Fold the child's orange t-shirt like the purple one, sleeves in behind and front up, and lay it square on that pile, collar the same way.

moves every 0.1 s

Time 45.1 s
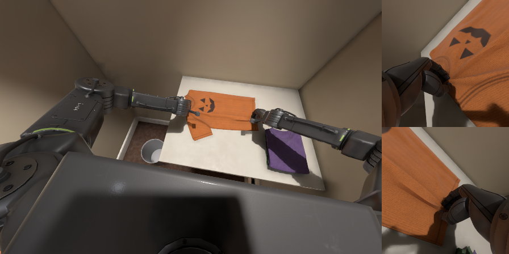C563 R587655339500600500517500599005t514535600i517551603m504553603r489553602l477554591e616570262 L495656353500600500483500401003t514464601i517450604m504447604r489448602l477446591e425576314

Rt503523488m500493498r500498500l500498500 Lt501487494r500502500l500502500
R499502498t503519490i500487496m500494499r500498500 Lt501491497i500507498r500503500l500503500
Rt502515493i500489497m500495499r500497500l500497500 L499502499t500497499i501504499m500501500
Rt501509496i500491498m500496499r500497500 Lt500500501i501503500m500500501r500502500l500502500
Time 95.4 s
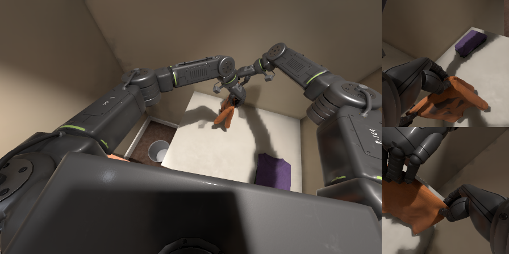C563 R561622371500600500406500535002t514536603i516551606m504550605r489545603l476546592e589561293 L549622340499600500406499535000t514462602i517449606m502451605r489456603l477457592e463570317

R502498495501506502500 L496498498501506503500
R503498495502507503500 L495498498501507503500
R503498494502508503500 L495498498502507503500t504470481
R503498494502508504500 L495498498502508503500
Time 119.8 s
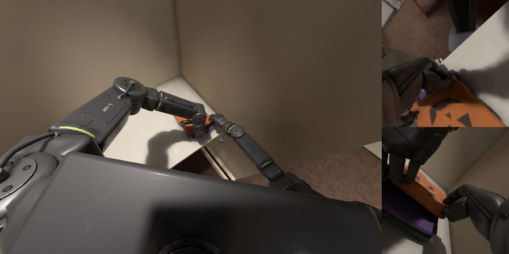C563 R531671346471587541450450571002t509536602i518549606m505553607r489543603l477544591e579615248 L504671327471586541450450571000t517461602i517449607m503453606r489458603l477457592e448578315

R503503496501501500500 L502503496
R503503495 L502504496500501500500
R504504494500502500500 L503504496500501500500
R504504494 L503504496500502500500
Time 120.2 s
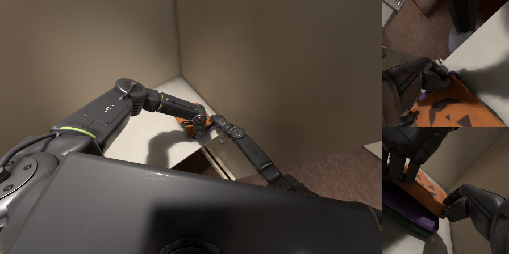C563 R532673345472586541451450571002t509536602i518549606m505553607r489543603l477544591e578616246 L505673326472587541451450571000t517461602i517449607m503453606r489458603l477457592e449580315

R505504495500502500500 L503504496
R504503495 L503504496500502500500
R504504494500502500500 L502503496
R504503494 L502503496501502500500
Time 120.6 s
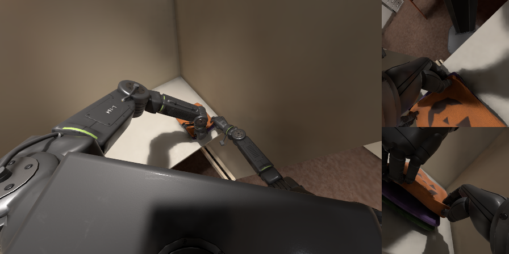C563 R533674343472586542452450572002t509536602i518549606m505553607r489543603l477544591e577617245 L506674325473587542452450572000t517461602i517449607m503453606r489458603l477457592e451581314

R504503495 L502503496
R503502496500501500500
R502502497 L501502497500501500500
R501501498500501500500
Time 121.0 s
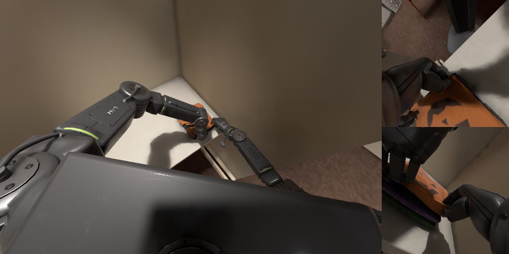C563 R535675342473586542453450573002t509536602i518549606m505553607r489543603l477544591e577617243 L507675325474586543454450573000t517461602i517449607m503453606r489458603l477457592e452581314

hold
R500499499
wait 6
Rt508530482 Lt502471481
Rt507521489i499485493m499489495r500502500l499504501 Lt500481489i500519492m500507496r500498500l499497500
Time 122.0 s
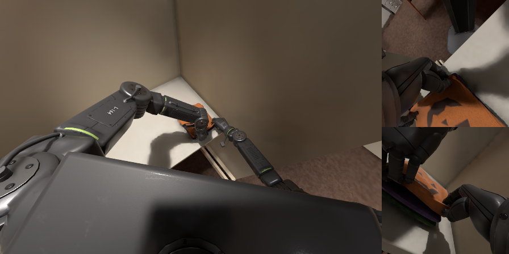C563 R535675342473586542454450573002t509536602i518549606m505553607r489543603l477544591e577617243 L507675324474586543454450573000t517461602i517449607m503453606r489458603l477457592e452581314

Rt504502499i499496498m499496497r500507500l498508501 Lt497499499i501506497m500499499r500493500l499492500
Rt504490502i500503499m499500498r500510500l500508500 Lt496512502i501498499m500494500r500490499l500491500
Rt504488502i499504499r500508500 Lt496513502i500497499r501491499l500491500
Rt504490502r500509500l501505499 Lt496513502m500495500l500494500
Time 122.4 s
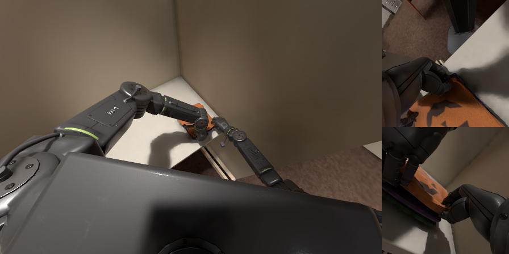C563 R535675342473586542454450573011t511530603i518552605m504555606r489549602l476551592e577617243 L507675324474586543454450573006t514468603i518449605m503449605r489450602l477449592e452582314

Rt502494501i500502500l500504500 Lt498509501m500498500l500496500
Rt500499500r500502500 Lt500502500r500499500
Rt499498500i500503501m500504501r500503500l500505500 L500499499t501501500i500498500m500498500r500497500l500497500
R500499498t499497500i500505501m500505501r500504500l500505500 Lt501502500i500495500m500496500r500495500l500495500
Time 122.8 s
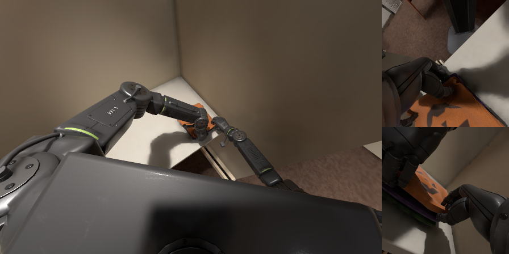C563 R535675342473586542454450573018t513523605i518554605m503553605r489556602l477556592e577617243 L507675324474586543454450573019t512477605i518446605m503446605r490446602l477444592e452582314

R500498498i500504500m500505500r500503500 L501498498m500496500
R502497496l500502500 L502497496t500502500
R503495494 L503495494
R504492492 L503492492e502493503
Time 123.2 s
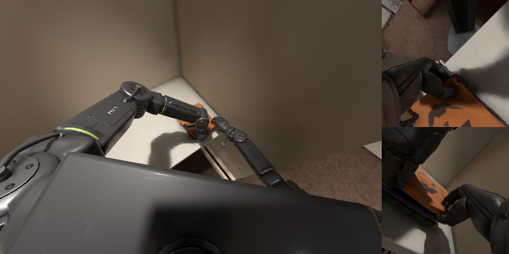C563 R535675341473587542454450573026t513520605i518559605m503559605r489559602l477560592e578617242 L508675324474586543454450573025t513479605i518442605m503442605r490442602l477440592e452581314

R504487490 L504488490
R505482490 L504482489
R504477489 L505477489
R501472490 L503472491
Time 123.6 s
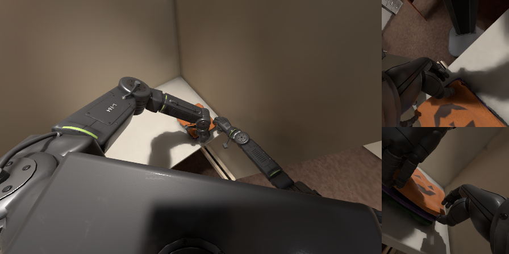C563 R537670338473587542454450573026t513520605i518559605m503559605r489559602l477561592e587613241 L509670321474586543454450573025t513480605i518441605m503441605r490441602l477440592e452578316

R500469491 L502470492
R499468492 L500469493
R499471494 L498472495
R499480497 L498481497
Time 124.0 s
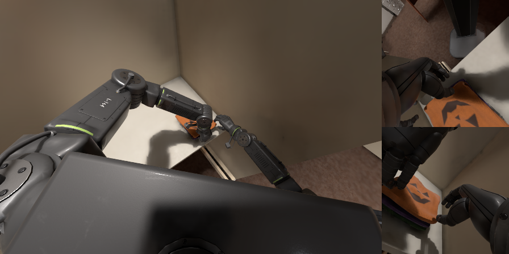C563 R537661336473586542454450573026t513520605i518559605m503559605r489559602l477561592e587614235 L510661319474586543454450573025t513480605i518441605m503441605r490441602l477440592e449572318

hold
L499497499
hold
hold
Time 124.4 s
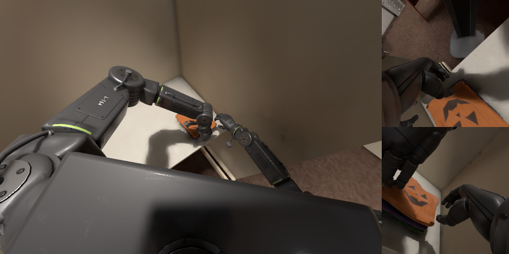C563 R537658336473587542454450573026t513520605i518559605m503559605r489559602l477561592e587614234 L510658318474586543454450573025t513480605i518441605m503441605r490441602l477440592e449571318

L499499499
hold
hold
R498499499
hold
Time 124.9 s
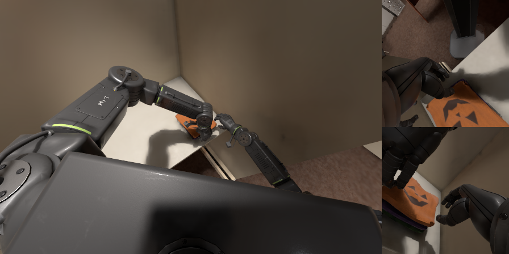C563 R537658336473586542454450573026t513520605i518559605m503559605r489559602l477561592e587614234 L510658318474586543454450573025t513480605i518441605m503441605r490441602l477440592e449571319

hold
hold
R499498499t500497500i500503500m500503500r500503500l500503500 L494497498500497498500t500503500i500498500m500498500r500497500l500497500
R498497498499500499500t500491500i500508500m500508500r500509500l500509500 L490495496499494497500t500508500i500492500m500492500r500492500l500492500
R498495498t500486500i500513500m500513500r500513500l500514500 L485492494499491496500t500513500i500487500m500487500r500488500l500487500
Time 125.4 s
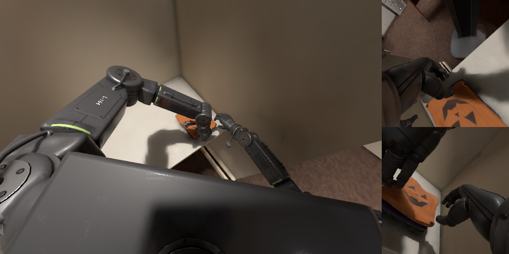C563 R537657336473587542454450573033t513517605i518562605m503562605r489562602l477564592e586615233 L508657318474587542451451572031t513482605i518439606m503439605r490438602l476436592e446571319

R497494497498500498500t500483500i500516500m500516500r500515501l500515498 L481490492498489495500t500516500i500484500m500484500r500484500l501487499e474493501
R498493497498501498500t500482500i500517500m500517500r500517500l500514496 L478489491498487494500t500518500i500483500m500483500r500483500l501488497
R498492497498501498500t500482499i500514500m500518500r500515500l501509496 L476488491498485493500t500518499i500484499m500483500r500483500l500487494
R498491497498501498500t500489498i500509499m500512500 L473488490498484493500t500513498m500487499r500490500
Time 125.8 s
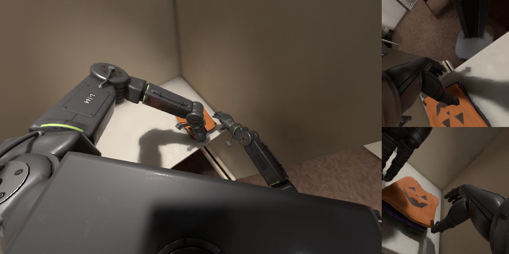C563 R537655335475588540453453575077t513494605i518584606m503584606r489583603l477582589e584616232 L502654315474589537439455565075t512504605i518417606m503417606r490417602l477420590e437568319

R497490497497500498500i500506499r500507500l500506497 L471488490497483492500i500494498r500493500l499492496
R497490496497500498500 L468488490497481492500i500498499
R497490496497501498500 L466489489497480491500
R498489496497501498500 L465490489497479490500
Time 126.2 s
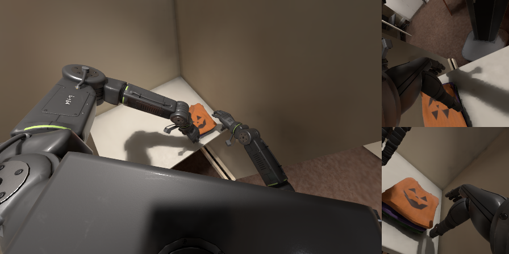C563 R536652334477590537452456576081t513490603i518587605m503590605r489590602l477587586e582617231 L493650312476593529423464552080t512511603i518411604m503410605r490410602l476412586e421567315

R497488496497501498500 L463491489497478490500
R498488496496501498500 L461491490496477490500
R498488496496501498500 L460491490496477490500
R498488496496501498500 L459492491496477490500
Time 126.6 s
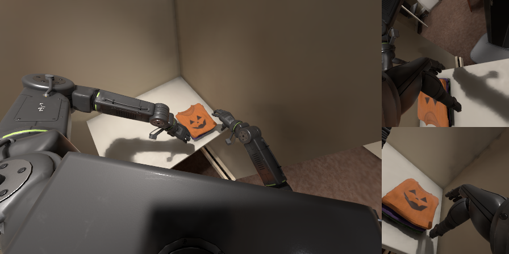C563 R536649333480592534452460578081t513490603i518588605m503590605r489590602l477588586e580618230 L480647309481596520408475531080t512511603i518411604m503410605r490410602l476412586e402566305

R498488496496500498500 L459492492497477490500
R498488496497500498500 L459493492497477490500
R498489496497501498500 L459494493497477490500
R498489496497501498500 L460495493497478490500
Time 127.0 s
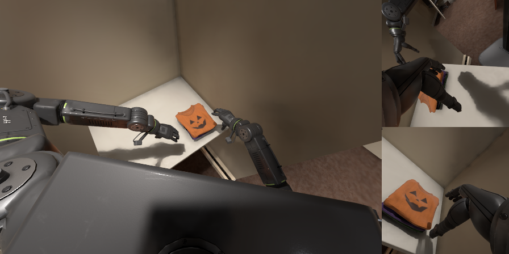C563 R535645332482594530452465580081t513490603i518588605m503590605r489590602l477588586e579618231 L467645306488599512401487507080t512511603i518411604m503410605r490410602l476412586e387563289

R498489496497501497500 L461495495497479490500
R498489496497500498500 L462495495497480491500
R499490497497500498500 L464496496498481491500
R499490497497500498500 L466497496498482492500
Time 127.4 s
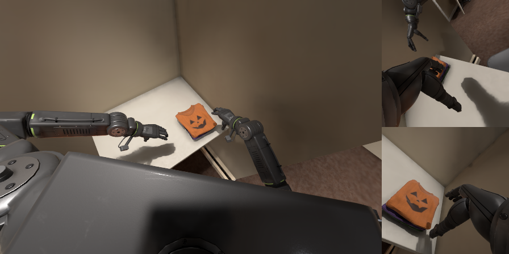C563 R535642331484595527452469582081t513490603i518588605m503590605r489590602l477588586e579619232 L456644305496600507401497486080t512511603i518411604m503410605r490410602l476412586e378557275

R499491497497501498500 L468498497498483493500
R499492497 L471498498498485494500
R499493497498500499500 L474499498498486494500
R500494497498500499500 L478499498498488495500
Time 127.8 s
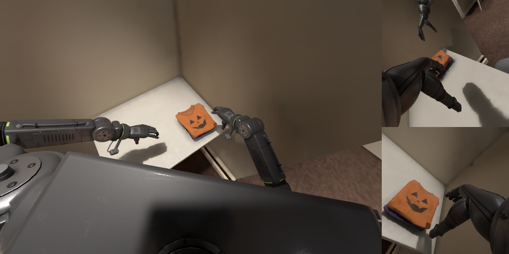C563 R534639330486596524452472583081t513490603i518588605m503590605r489590602l477588586e578619233 L445643304504600505406506466080t512511603i518411604m503410605r490410602l476412586e374553265

R500495498498500499500 L481500498498490496500
R500496498 L488499499499494497500
hold
L498499499
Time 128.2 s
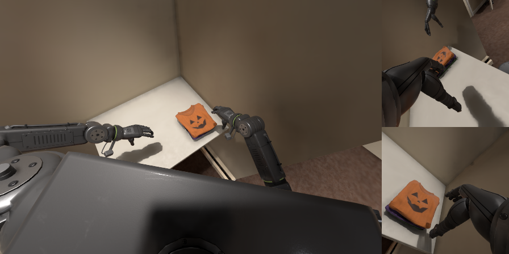C563 R534638330487597523451474583081t513490603i518588605m503590605r489590602l477588586e578619234 L440643304508600504410509458080t512511603i518411604m503410605r490410602l476412586e373551261

L500500499
hold
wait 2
R501500499
R502500499 L502499499
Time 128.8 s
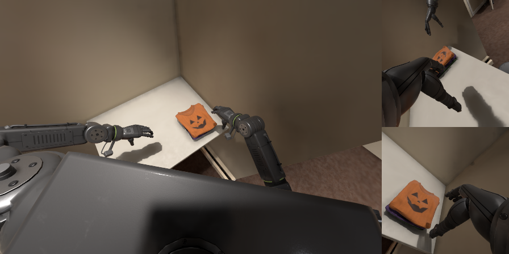C563 R534638330487597522451474583081t513490603i518588605m503590605r489590602l477588586e578619234 L440643304508600504410509458080t512511603i518411604m503410605r490410602l476412586e373551261

R503500499
hold
hold
L501500498
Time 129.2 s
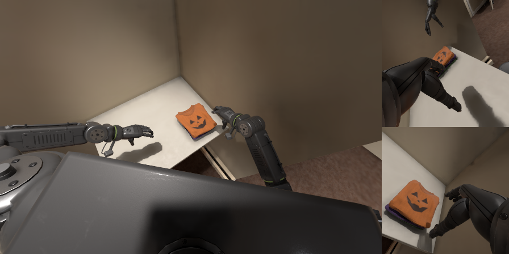C563 R534638330487597522451474583081t513490603i518588605m503590605r489590602l477588586e578619234 L440643304508600504410509458080t512511603i518411604m503410605r490410602l476412586e373551261

hold
hold
L501499499
hold
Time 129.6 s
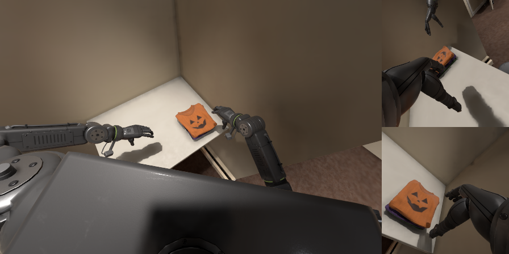C563 R534638330487597522451474583081t513490603i518588605m503590605r489590602l477588586e578619234 L440643304508600504410509458080t512511603i518411604m503410605r490410602l476412586e373551261

hold
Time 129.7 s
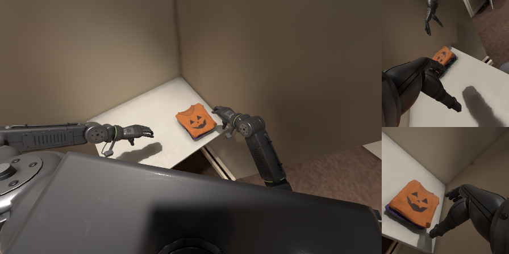C563 R534638330487597522451474583081t513490603i518588605m503590605r489590602l477588586e578619234 L440643304508600504410509458080t512511603i518411604m503410605r490410602l476412586e373551261

hold
hold
hold
hold
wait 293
done
